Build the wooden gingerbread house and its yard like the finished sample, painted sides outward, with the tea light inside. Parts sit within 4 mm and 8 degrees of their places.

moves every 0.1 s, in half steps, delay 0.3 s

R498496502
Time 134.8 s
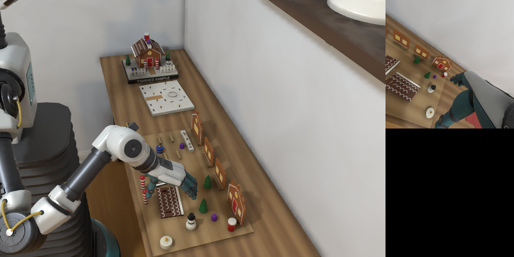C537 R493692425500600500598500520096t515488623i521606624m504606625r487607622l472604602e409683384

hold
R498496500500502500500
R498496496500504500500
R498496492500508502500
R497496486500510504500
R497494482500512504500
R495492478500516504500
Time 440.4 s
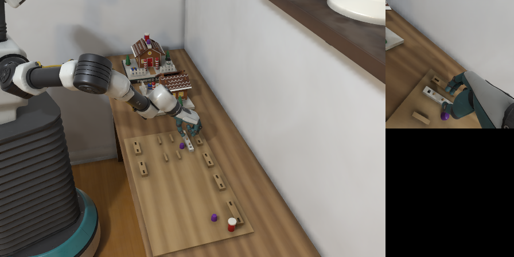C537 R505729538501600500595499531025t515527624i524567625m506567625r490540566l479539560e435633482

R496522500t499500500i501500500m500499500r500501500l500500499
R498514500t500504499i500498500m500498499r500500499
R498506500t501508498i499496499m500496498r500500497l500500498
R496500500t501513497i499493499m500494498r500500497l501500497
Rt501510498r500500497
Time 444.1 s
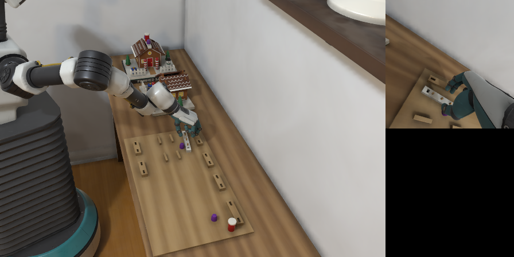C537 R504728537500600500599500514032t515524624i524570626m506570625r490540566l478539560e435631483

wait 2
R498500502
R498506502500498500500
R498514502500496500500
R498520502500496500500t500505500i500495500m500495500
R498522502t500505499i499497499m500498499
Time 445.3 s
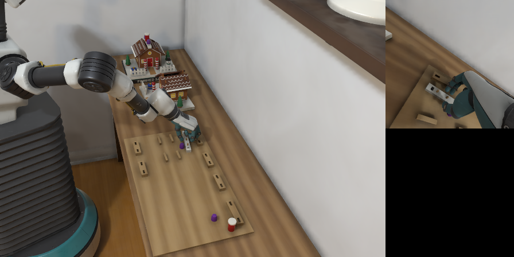C537 R504735538500600500599500516023t515528624i524566625m506566625r490540566l478539560e437634486

Rt500503500i500499500m500499500r500500499l501500499
Rt501507498i499497499m500497499r500500497l501500497
Rt501512497i499494499m500495499
Rt501510497i499494499m500495499r500500497l501500497
Rr500500497
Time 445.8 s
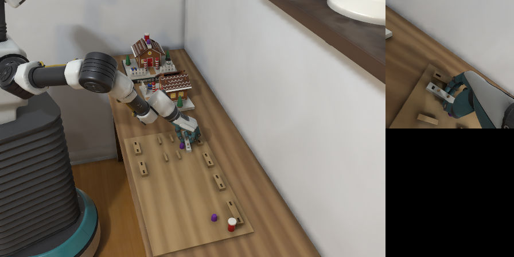C537 R504736537500600500599500516018t515531624i524564625m506564624r490540565l479539559e437634487

Rt500509497i499494498m500495498l501500498
Rt500510497m500495498r500500497l500500498
Rl500500498
Rt501510497r500501497l500500498
hold
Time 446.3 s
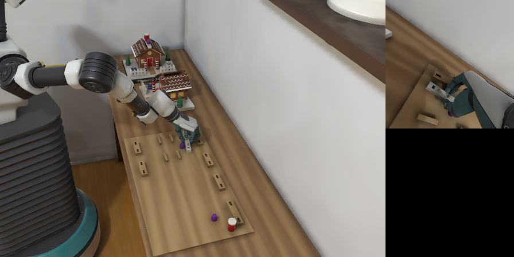C537 R504736538500600500599500516014t515534623i523562625m506562624r490540561l479539555e437634487

Rr500501498l500501498
R498488500
R498478500
R496464500m499495498r499501499l500501499
R496452498500502500500
R494444494500510498500
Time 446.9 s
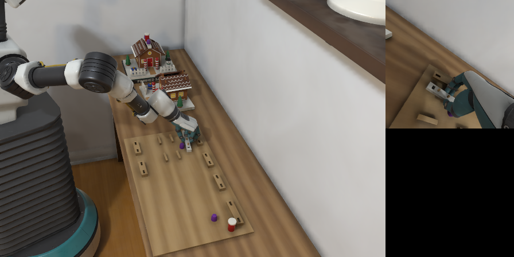C537 R504735537500600500599500516014t515533623i523562625m507562624r490541557l479540551e437634486

R493444488500516498500r500502499l500501500
R491450481500524500500
R489456477500532500500
R487460475500536500500
R485462473498538500500
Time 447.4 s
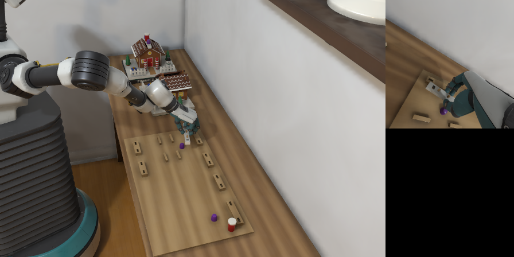C537 R503723535500600500600500506014t515533623i523562625m506562624r490543556l478542551e433630480

R486462471498540500500
R486464471500540500500
R488462471500540498500
R488462471498538500500
R488462471498538500500
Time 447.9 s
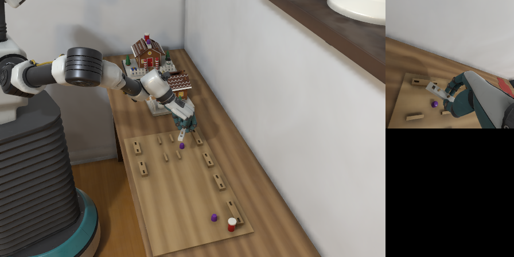C537 R500715529501600500597499477014t515533623i523562625m506562624r490543555l478542551e430626479

R488464471500540500500
R486464471500540498500
R486462471498540500500
R485462473498538500500
R487462473498538500500
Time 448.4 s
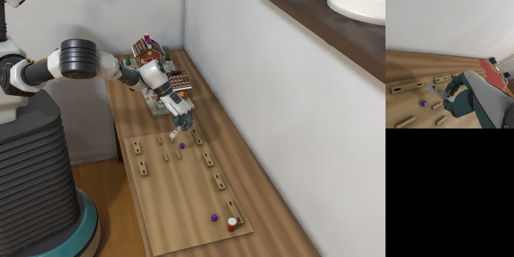C537 R498706521502600500582499443014t515533623i523562625m506562624r490543555l478542551e427620480

R487464473500538500500
R488464471500540500500
R487468475498536500500
R489472477498530500500
R491478485498522500500
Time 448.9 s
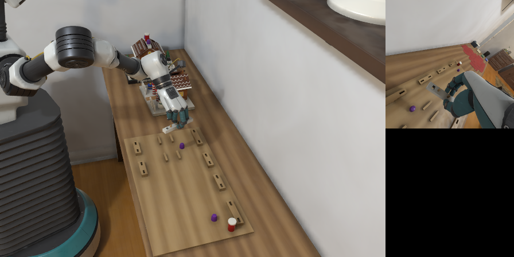C537 R495698515502600499561499421014t515533623i523562625m506562624r490543555l478542551e425614483

R495484490500514500500
hold
R496494498500502500500
hold
hold
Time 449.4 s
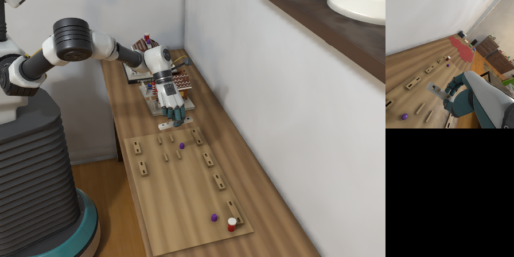C537 R494693510502600499544498410014t515533623i523562625m506562624r490543555l478542551e423610487

hold
B502502502
B507509509
B515519518
B523529527
B530539535
B534545541
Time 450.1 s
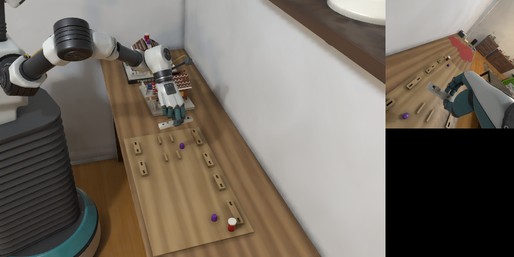C537 R494693513502600499544498410014t515533623i523562625m506562624r490543555l478542551e424610489

B537550545
B539553548
B539553548
B537549546
B533545542
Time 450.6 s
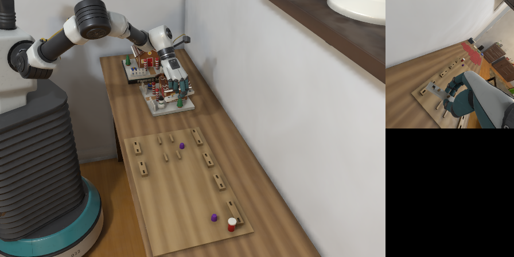C537 R495693562502600499556498417014t515533623i523562625m506562624r490543555l478542551e429609529

B529539536
B523531529
R498496496 B517521520
B509511510
Rt500510498i500495499
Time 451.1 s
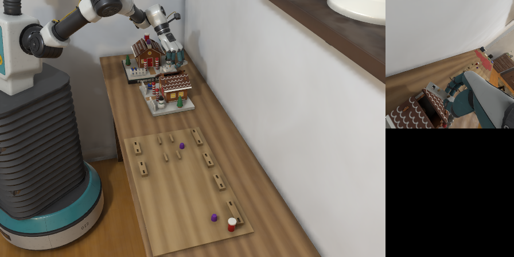C537 R488693620502600499568498427014t515533623i523562625m506562624r490543555l478542551e428610575

hold
hold
Rt500511497i500494499m500493498
hold
hold
